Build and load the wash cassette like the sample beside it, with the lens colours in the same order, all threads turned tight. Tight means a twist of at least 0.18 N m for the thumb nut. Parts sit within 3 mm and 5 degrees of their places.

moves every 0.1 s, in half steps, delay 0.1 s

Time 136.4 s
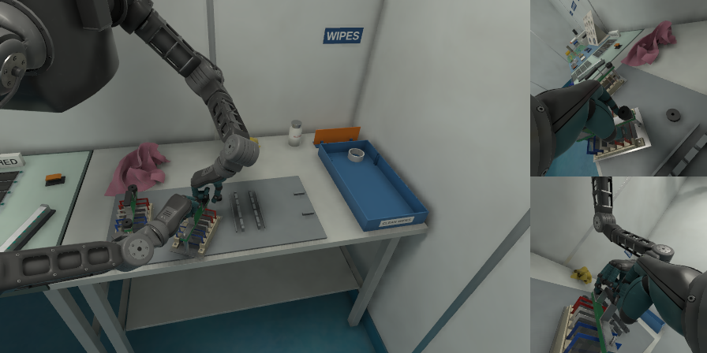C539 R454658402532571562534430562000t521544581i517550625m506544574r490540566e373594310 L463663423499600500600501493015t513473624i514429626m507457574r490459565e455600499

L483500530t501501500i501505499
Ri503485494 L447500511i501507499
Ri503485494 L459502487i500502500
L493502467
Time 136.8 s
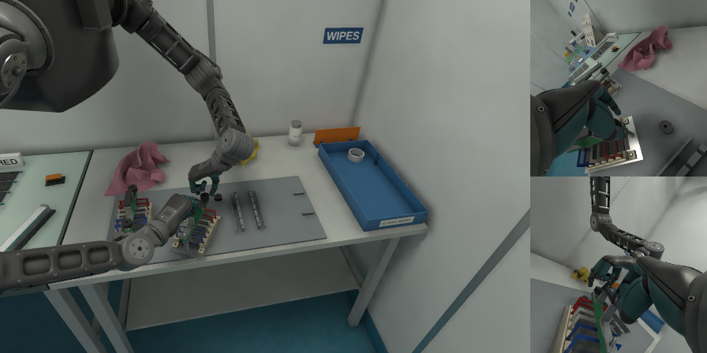C539 R454657402532571563534430562000t521544581i517550625m506544574r490540566e373594310 L458663430500600500600500493016t515476625i515432625m507457574r490459565e453601506

Ri503485494 L494500456t496495499i500499500
L485500454t492495499e509500464
L511502466t491490498
L548502486t495488498
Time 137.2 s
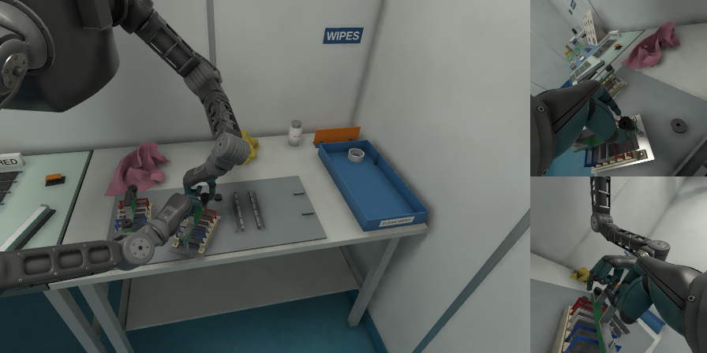C539 R454657402532571563534430562000t521544581i517547624m506544574r490540566e373594310 L457663423500600501600500494023t517483625i515432625m507457574r490459565e454601500

Ri502487495 L539498514t499496499
L503498534t502501500
L498502544t502503501
Ri496488495 L509502547i501503500
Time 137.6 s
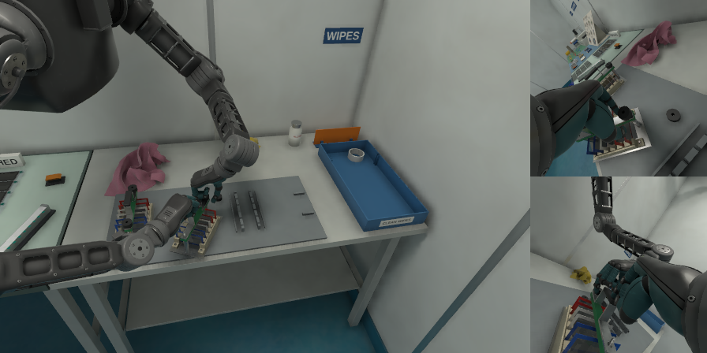C539 R454657402532571562534430562000t521544581i523548625m506544574r490540566e373594310 L463663423499600500600501493014t513472623i514429626m507457574r490459565e456599499

L482500532i501506500
R498520499 L447500511i501507499
R493518498 L456502485i500502500
L493502467
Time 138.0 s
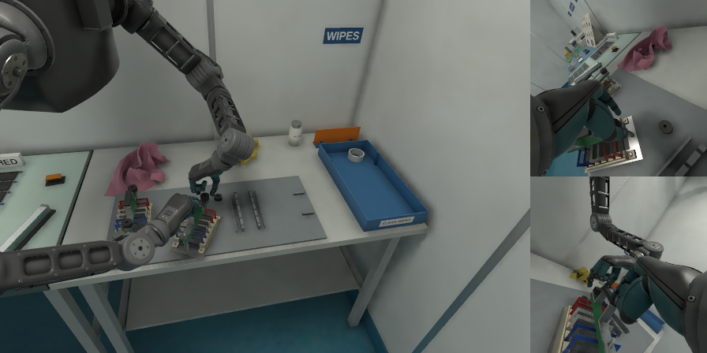C539 R454657402532571563534430562000t521544581i520547625m506544574r490540566e373594310 L458663430500600500600500493016t515476625i515432626m507457574r490459565e453600506

L494502456t497495499
L485500454t493494499i500499500
L512502468t493490498
L547502489t496488498
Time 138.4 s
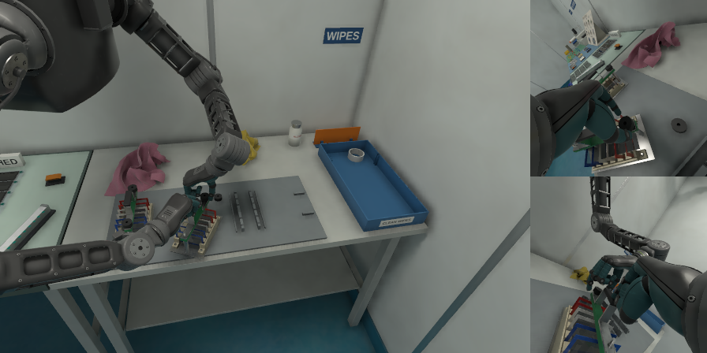C539 R454657402532571562534430562000t521544581i520547625m506544574r490540566e373594310 L457663423500600501600500493023t517482625i515432626m507457574r490459565e454601500

Ri499489495 L539498514t500497500
L505498532t501501501
L498502544t502503501
R498520499i502489495 L509502545i500504499
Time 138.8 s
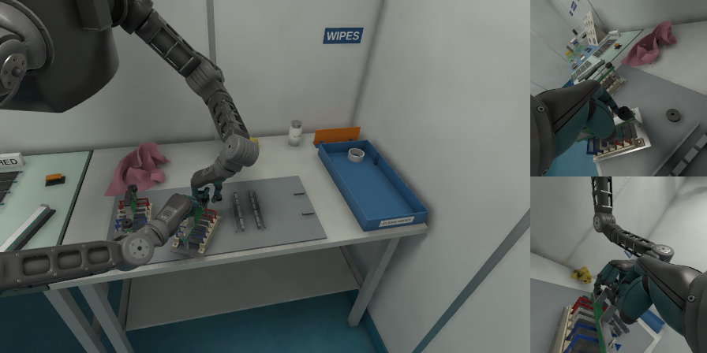C539 R454657402532571562534430562000t521544580i517548624m506544574r490540566e373594310 L463663423499600500600501493015t514473624i514429626m507457574r490459566e456600499

R499520498 L482500530i501506499
L447500511i501508499
L459502487i500503500
Ri501490496 L493502467i500499500
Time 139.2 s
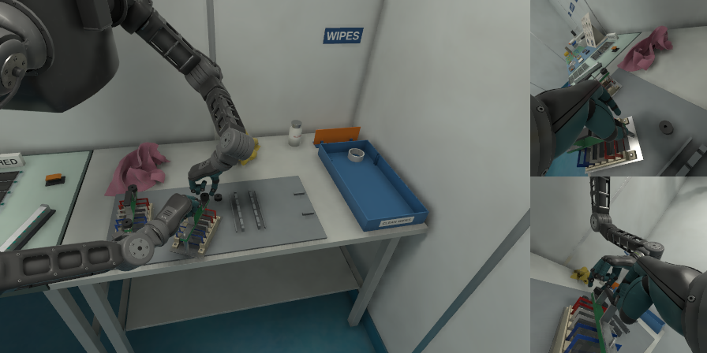C539 R454657402532571563534430562000t521544581i517549625m506544574r490540566e373594310 L458663430500600500600500493016t516476625i515432625m507457574r490459566e453601506

L493500454t496495499
L485500454t492494499i500499500
Ri501489496 L512502470t492490498
L549502490t496489498
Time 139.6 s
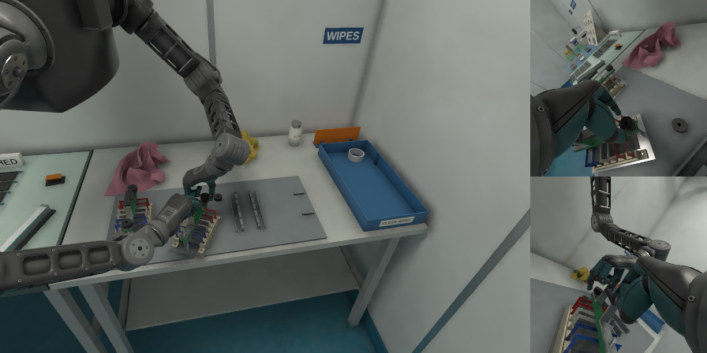C539 R454657402532571562534430562000t521544581i517549625m506544574r490540566e373594310 L457663422500600500600500493022t516482625i515432625m507457574r490459566e454601499

Ri502486495 L542498515t500498499
Ri503485494 L505498534t502501500
L498502544t502503501
Ri502488495 L509502547
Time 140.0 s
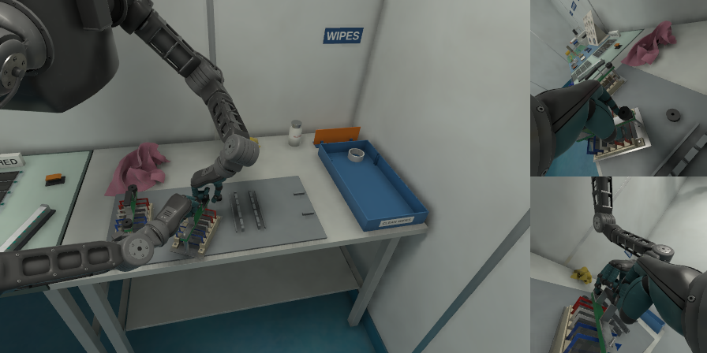C539 R454657402532571562534430562000t521544581i517549625m506544574r490540566e373594310 L463663423499600500600501493015t514473624i514429626m507457574r490459566e455600499

R499518498 L482500532i501506499
Ri503487495 L447500511i501508499e485506527
L458502485i500502500
L493502467
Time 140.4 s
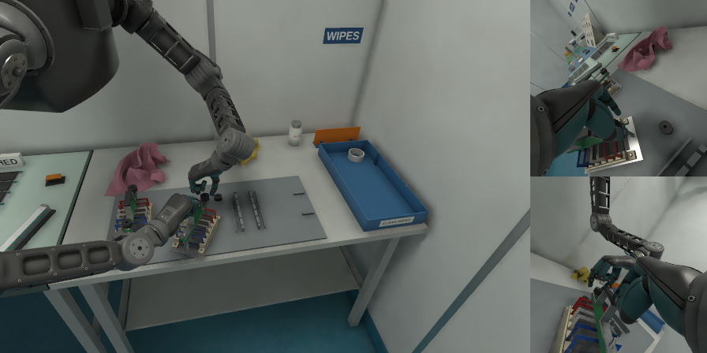C539 R454657402532571562534430562000t521544581i517548625m506544574r490540566e373594310 L458663430500600500600500493017t515476625i515433625m507457574r490459566e453600506

L494502456t497494499i500499500
L485502454t493494499
L512502468t492490498
L548500484t495489498
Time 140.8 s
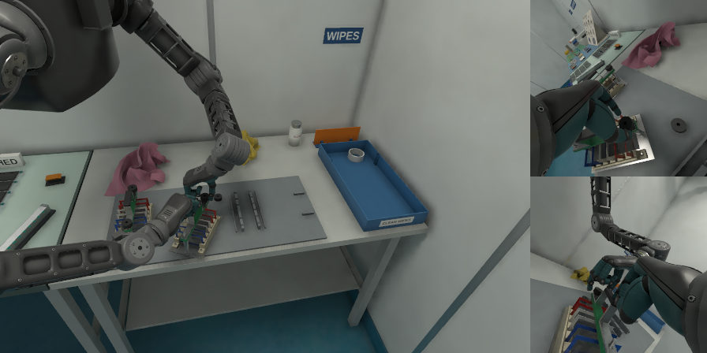C539 R454657402532571563534430562000t521544581i517547624m506544574r490540566e373594310 L457663423500600501600500493022t517482625i515432625m507457574r490459566e454601499

L549498497t500497499
Lt502501500
hold
Lt501502501
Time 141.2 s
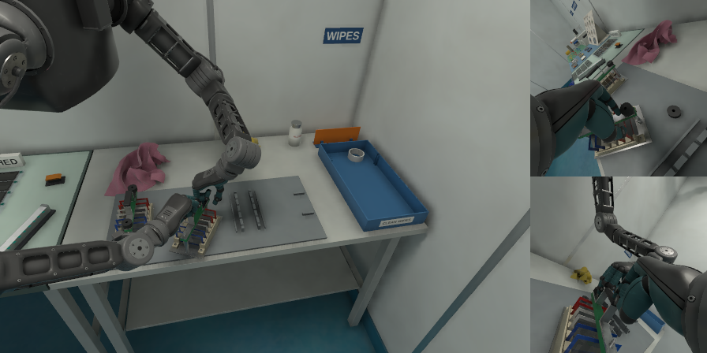C539 R454657402532571563534430562000t521544581i517548625m506544574r490540566e373594310 L464663421499600501600501493013t514473624i515432625m507457574r490459566e456599495

L499500504
L491500519i499499500
L485502535499500498500
L497502547
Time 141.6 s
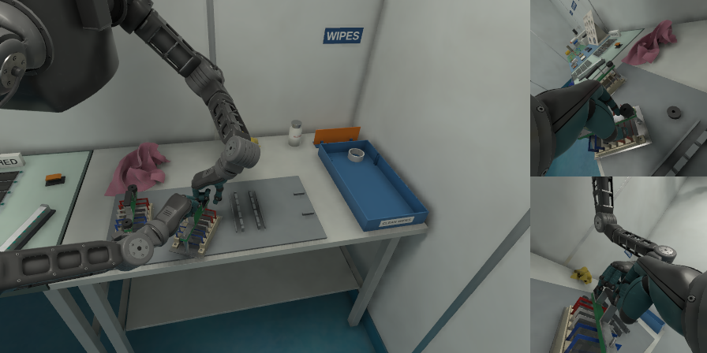C539 R454657402532571562534430562000t521544581i517548625m506544574r490540566e373594310 L464663422500600500600500493015t514475624i515432625m507457574r490459566e456599497

L507502548i501503500
Ri503487494 L481500530i501506500
L447500511i501507499
L458502485i500502500
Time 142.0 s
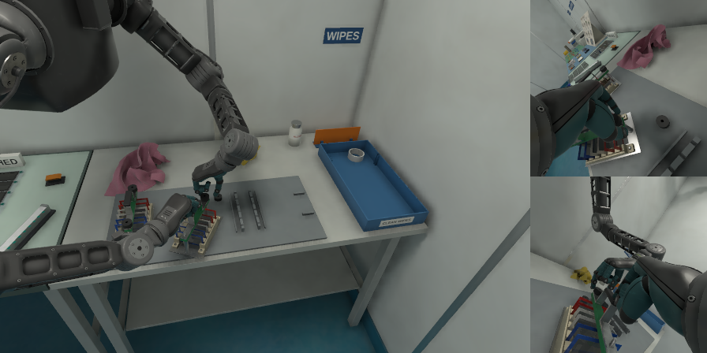C539 R454657402532571563534430562000t521544581i517548624m506544574r490540566e373594310 L462663430500600500600500493016t515475625i515430626m507457574r490459566e454600505

L493502467
Ri502488495 L495502454i500499500
L487502454t492495499
L512502468t492490498
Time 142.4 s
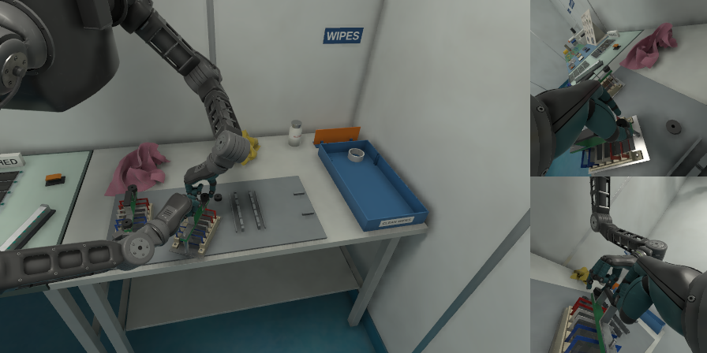C539 R454657402532571563534430562000t521544581i517547624m506544574r490540566e373594310 L458663425501600501600499494023t521482626i515432626m507457574r490459566e453601502

Ri503487494 L547500489t495489498
L540498516t500497499
Ri503485494 L505498534t502501500
Ri502488495 L498502544
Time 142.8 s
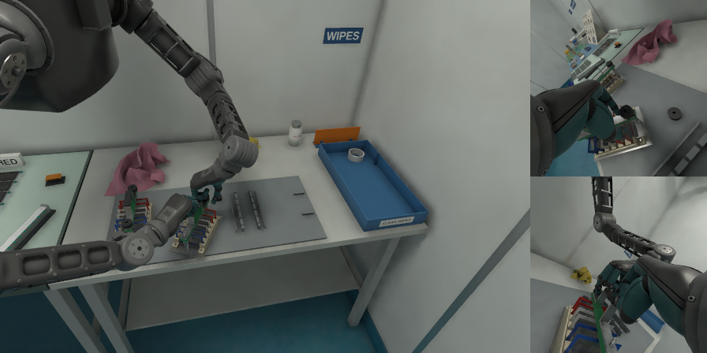C539 R454657402532571562534430562000t521544581i517548624m506544574r490540566e373594310 L463663422500600500600500493014t513472624i515430626m507457574r490459566e456600497

Ri503486494 L509502545t501502501i501503500
L483500530i501505499
Ri499487494 L447500511i501507499
Ri504487494 L456502485i500502500
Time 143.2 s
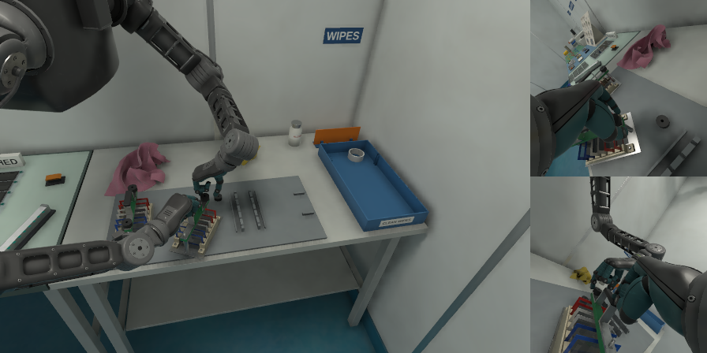C539 R454657402532571563534430562000t521544580i517546624m506544574r490540566e373594310 L462663430500600500600500493016t515475624i515430626m507457574r490459566e454600505

L493502467
R496520495i503488494 L493502454t497495499i500499500
Ri502489495 L485502452t493495499
R495520495 L512502468t492490498
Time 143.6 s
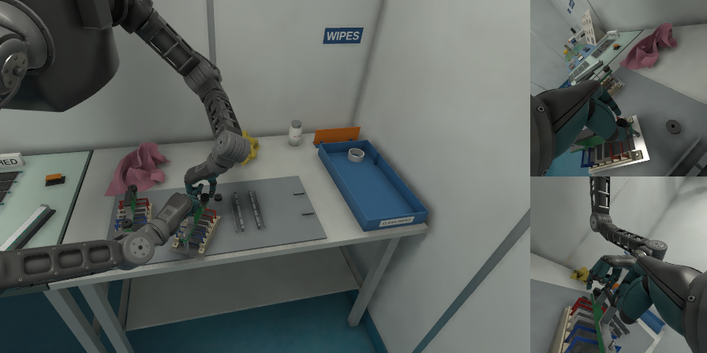C539 R455657402532571563534430562000t521544581i517546624m506544574r490540566e373594310 L458663425501600501600499494022t521482625i515432626m507457574r490459566e453601502

L547500489t495489498
L540498516t500497499
L503500534t502501500e504494530
R494518500 L498502544t502502501
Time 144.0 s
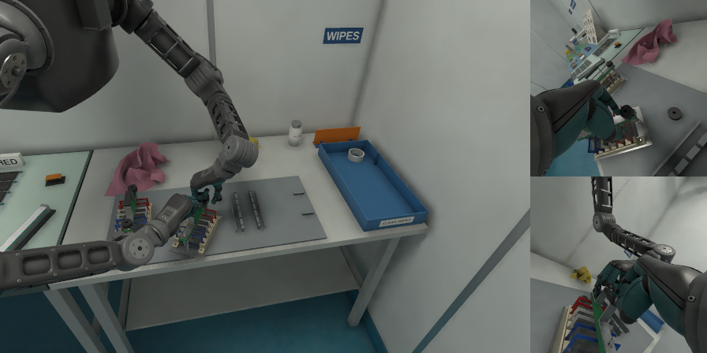C539 R455657402532571562534430562000t521544581i519548625m506544574r490540566e373594310 L464663422500600500600500493014t513472624i515430625m507457574r490459566e455600497

L509502547t501502501i501503500
L482500532i501506499
L447500511i501508499
L456502485i500502500
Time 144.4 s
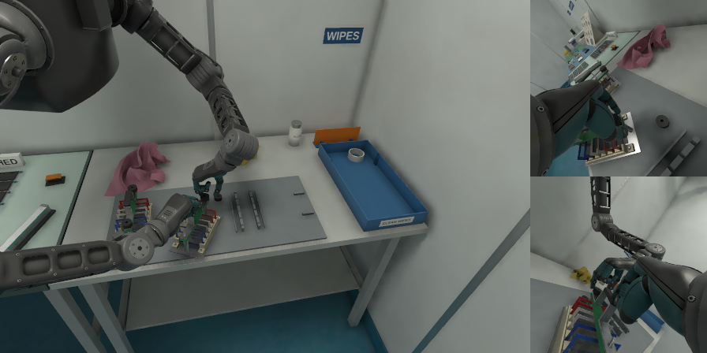C539 R455657402532571562534430562000t521544581i519547625m506544574r490540566e373594310 L462663430500600500600500493016t515475625i515431626m507457574r490459566e454599505

L493502467
R495520497 L493502454t497495499i500499500
L484502452t493495499
Ri500489495 L512502468t492490498
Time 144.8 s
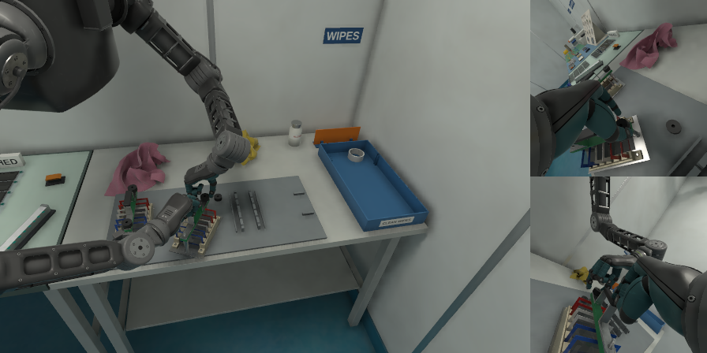C539 R455657402532571562534430562000t521544581i519547624m506544574r490540566e373594310 L458663425501600501600499494022t521482625i515432625m507457574r490459566e454601502

L547502489t495489498
R498518501 L540498516t499497499
L505498534t501501500
L498502544t502503501i500501500
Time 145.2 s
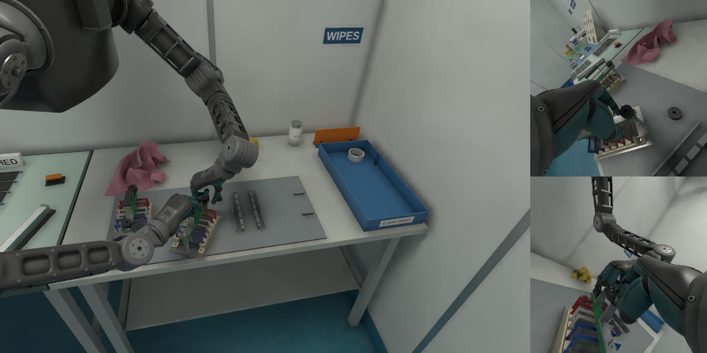C539 R454657402532571562534430562000t521544581i518548625m506544574r490540566e373594310 L464663422500600500600500493013t513472624i515431625m507457574r490459566e456600497

L509502547
Ri502486494 L482500532i501506499
L446500513i501508499
L457502487i500503500
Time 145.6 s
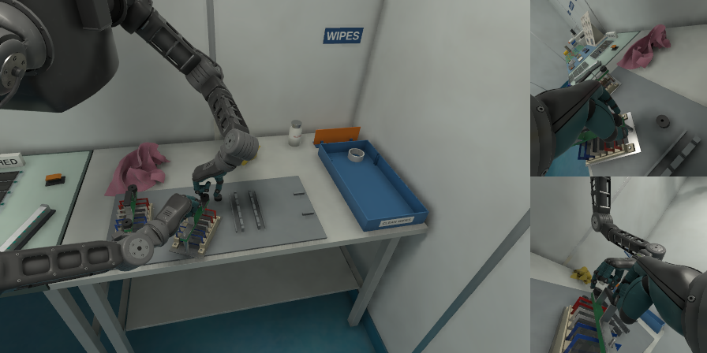C539 R454657402532571562534430562000t521544581i517548625m506544574r490540566e373594310 L462663430500600500600500493017t515475624i515430626m507457574r490459566e454600505

L493502467i500500501
L495500454t497495499i500499500
L486500452t493494499
L513500465t491491498
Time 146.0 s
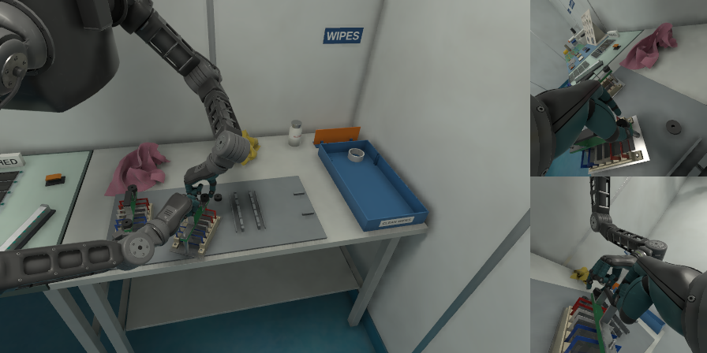C539 R454657402532571563534430562000t521544581i517547624m506544574r490540566e373594310 L458664426501600501600499494022t522482625i515432626m507457574r490459566e453601502

L545500483t491487498
L537500514t498496499
L505500534t501501500
L498502546
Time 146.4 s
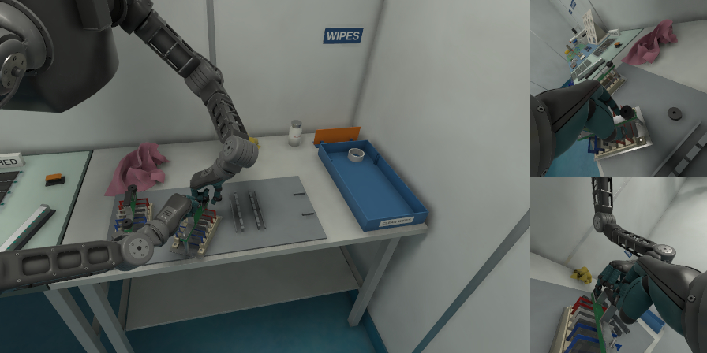C539 R454657402532571562534430562000t521544581i517548625m506544574r490540566e373594310 L463663422500600500600500493013t513472624i515431625m507457574r490459566e456600497

L509502547t502502501
R499518498 L482500532i501505500
L446500509i501507499
R495520497 L458502485i500502500
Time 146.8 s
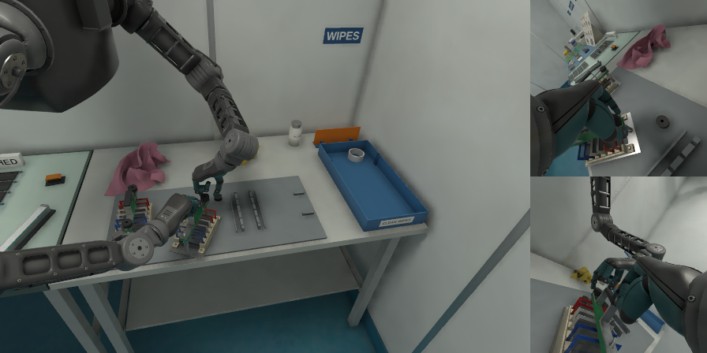C539 R454657402532571563534430562000t521544581i517548624m506544574r490540566e373594310 L462663430500600500600500493016t515475624i515431626m507457574r490459566e454600505

L493502467
L494502456t497494499i500499500
L483500455498498501500t492494499
L496500464498488501500
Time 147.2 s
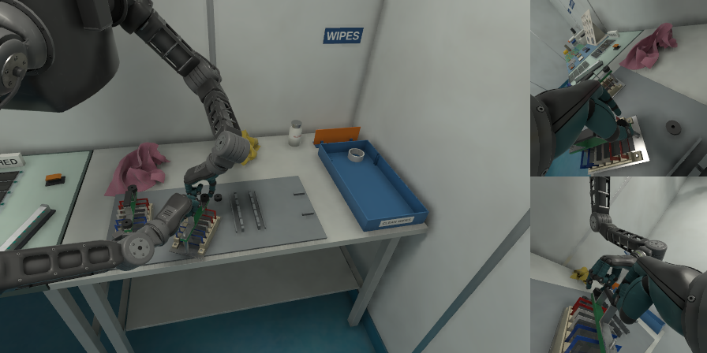C539 R454657402532571563534430562000t521544581i517547624m506544574r490540566e373594310 L458664426501600501600499494020t526479625i515432626m507457574r490459566e453601502

R495520495 L516502475499478502500t485488498
L517502493499472502500t488487497e499498511
R498518501 L512502511500468500500t497496499e494500531
L505502517499468498500t502502501
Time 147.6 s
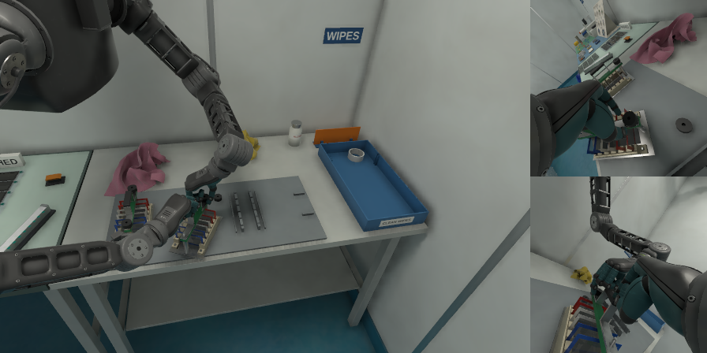C539 R454657402532571562534430563000t521544581i517549625m506544574r490540566e373594310 L459664421500600501600500508013t512472624i516432625m507457574r490459566e453602500

L500502515500470500500
L500502515500470500500t503503501
L500504515500472500500t503501500r500501501
L499504511500482500500
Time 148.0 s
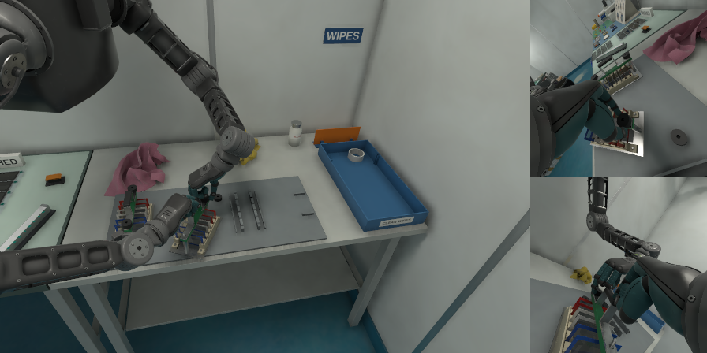C539 R454657402532571562534430562000t521544581i517548624m506544574r490540566e373594310 L460664424500600501595499532015t513474625i516432625m507457574r490459566e450603508

hold
Ri502488495 L498502501t499500500
L498502501500500500500t499500500
hold
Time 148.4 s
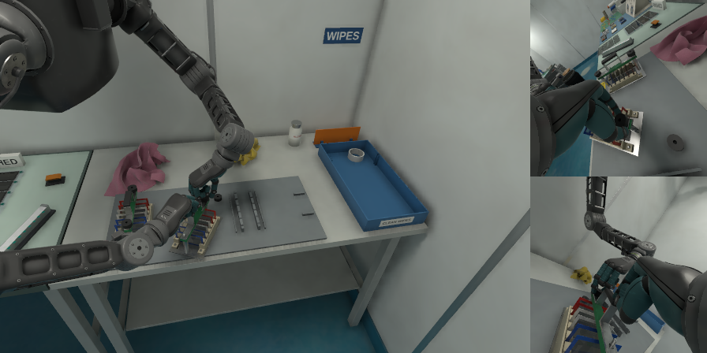C539 R454657402532571562534430562000t521544581i517548624m506544574r490540566e373594310 L460664425500600500592500539015t515475624i516432625m507457574r490460566e448603511

R498518499 Lt500504501i500494501m499500504r500499500
Lt500515502i501484502m499495522
Lt500526501i504472501m497472544
Lt500530498i506473499m498449544
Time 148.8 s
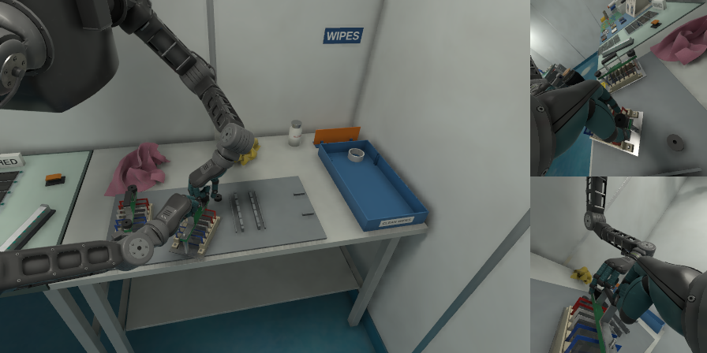C539 R454657402532571562534430562000t521544581i517547624m506544574r490540566e373594310 L460664425500600500592500539031t515484626i516421627m506455589r490460566e448603511

Lt500523497i506482498m500446527
Ri502489495 L496504501t500513497i505490497m502462511
Lm502479500
Lm502492499
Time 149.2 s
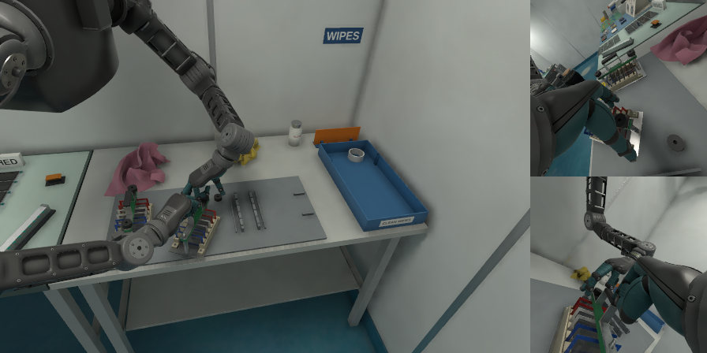C539 R454657402532571562534430563000t521544581i518548625m506544574r490540566e373594310 L460664425500600500592500539096t515511623i523398626m505400626r490460566e448603511

Ri502488495
Ri501489495
R494518500499500502500i499488494
Lt500486502i500507500m500509500
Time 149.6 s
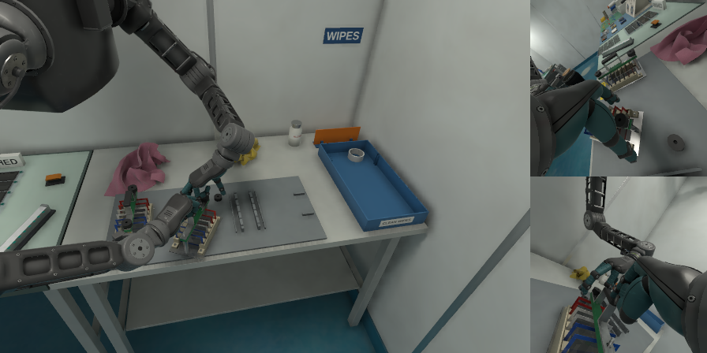C539 R454657402532571562534430562000t521544581i519548625m506544574r490540566e373594310 L461664425500600500592500539096t515512623i524399626m507394625r490460566e448603511

Ri501489495 L497502497t500483502i500509500m500512500
Ri501490496 L497502497502500501500t500485501m500511500
L497502497t500490500i500508499m500512500
R499518498i502489495 Lt500490500i500510500m500512500
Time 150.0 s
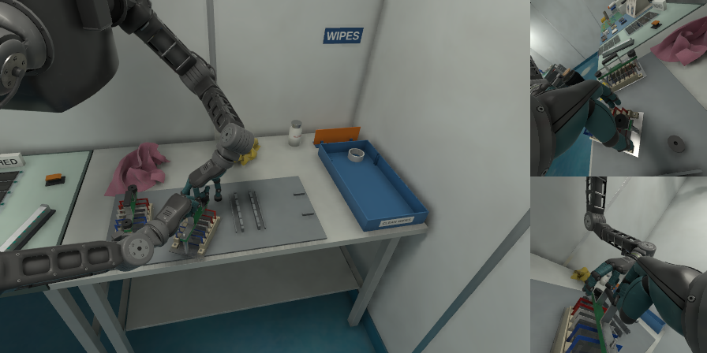C539 R454657402532571563534430562000t521544581i517549625m506544574r490540566e373594310 L460664425500600501592500539073t515495625i524408626m507406625r490460566e448603511

R499518498i502488495 Lt500488500i500510500m500512500
Lt500489500i500511500m500512500
Lt500491500i500511500m500512500
Lt500500499i500501499m500502499
